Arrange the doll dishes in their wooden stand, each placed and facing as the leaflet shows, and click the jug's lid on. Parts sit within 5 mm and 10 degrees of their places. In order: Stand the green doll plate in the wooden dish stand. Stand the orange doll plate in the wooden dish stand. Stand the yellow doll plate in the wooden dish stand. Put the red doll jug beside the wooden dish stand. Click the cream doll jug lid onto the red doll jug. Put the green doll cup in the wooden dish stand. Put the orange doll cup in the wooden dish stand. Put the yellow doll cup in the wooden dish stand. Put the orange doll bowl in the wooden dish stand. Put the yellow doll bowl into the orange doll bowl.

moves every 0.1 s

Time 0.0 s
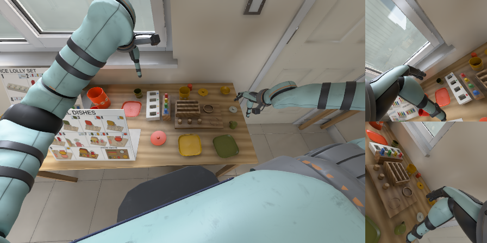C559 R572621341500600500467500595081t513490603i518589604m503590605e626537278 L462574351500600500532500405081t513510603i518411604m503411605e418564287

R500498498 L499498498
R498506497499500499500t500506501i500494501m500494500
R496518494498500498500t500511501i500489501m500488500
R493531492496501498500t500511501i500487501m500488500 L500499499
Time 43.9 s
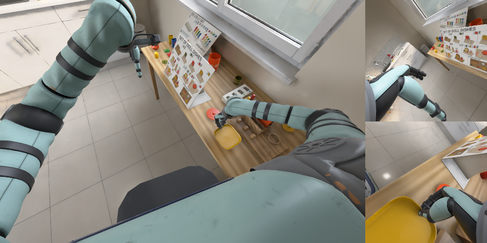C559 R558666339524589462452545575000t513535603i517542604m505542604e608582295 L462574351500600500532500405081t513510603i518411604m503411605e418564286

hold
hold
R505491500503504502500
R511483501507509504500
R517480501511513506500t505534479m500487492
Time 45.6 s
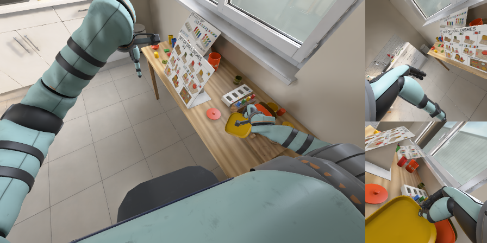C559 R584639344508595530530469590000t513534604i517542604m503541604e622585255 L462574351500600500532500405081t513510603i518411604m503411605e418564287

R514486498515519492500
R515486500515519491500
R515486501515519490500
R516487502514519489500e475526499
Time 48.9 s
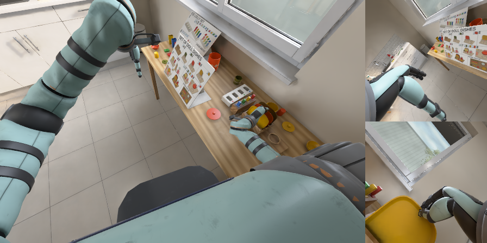C559 R610642349571559540547419536000t513534604i517542604m503541603e595612257 L462574351500600500532500405081t513510603i518411604m503411605e418564287

hold
R500498499500500500500t502527486i499482489m502492495
Rt500510496i499494497m501497498
Rt500499500i500501500m500501500
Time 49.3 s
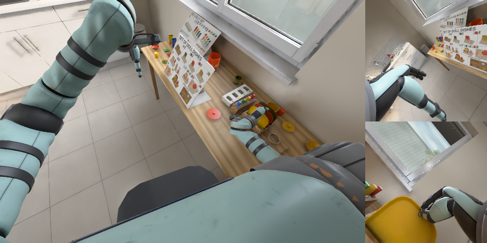C559 R610642349570559540547419536000t513534604i517542604m502541603e595612257 L462574351500600500532500405081t513510603i518411604m503411605e418564287

R499498499m500501500
Rt500499500i501501500m500502500
Rt500499500i500502500m500502500
Rt500495500i500506500m500507500
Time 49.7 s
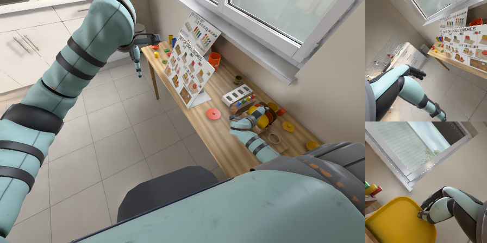C559 R610642349570559540547419536001t513531604i517544604m502544604e595612257 L462574351500600500532500405081t513510603i518411604m503411605e418564287

Rt500494500i500508501m500508501
Rt500496500i500506501m501506501
Rt500499500m501503501
R499497498
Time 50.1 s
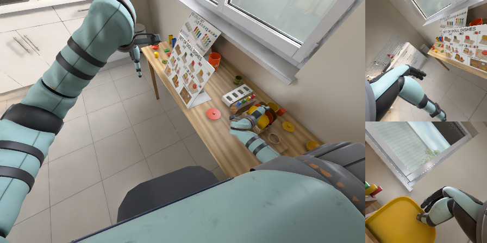C559 R610642349570559540547419536013t513526604i517552605m503551605e595612257 L462574351500600500532500405081t513510603i518411604m503411605e418564287

R495494496
R491491494m500501500
R490485494
R491479494t500497500i500504500m500504500e503498497
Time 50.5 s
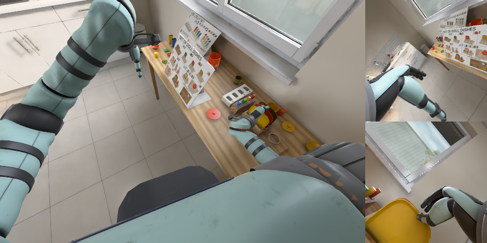C559 R607640348570559540547420536013t513526604i517552605m503552605e595613255 L462574351500600500532500405081t513510603i518411604m503411605e418564287

R494473496500500500500t500491500i500509500m500509500e507496498
R497466499499499501500t500486500i500514500m501514500e509495499
R497456503495496505500t500483500i500517500m501517500e514491501
R495449506492493508500t500482500i500518500m500518500e516488505
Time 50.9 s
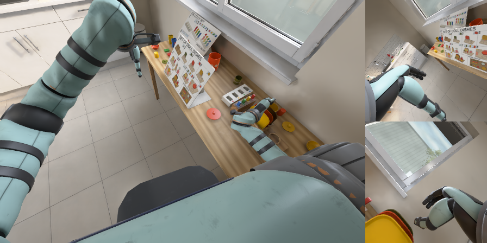C559 R605624348567563540549423540039t513514604i517566605m504566605e600610254 L462574351500600500532500405081t513510603i518411604m503411605e418564287

R493455509488490511500t500485500i500514500m500514500e515488510
R493466511484488513500t500491500e513488514
R494477510483486513500
R495486508483485512500
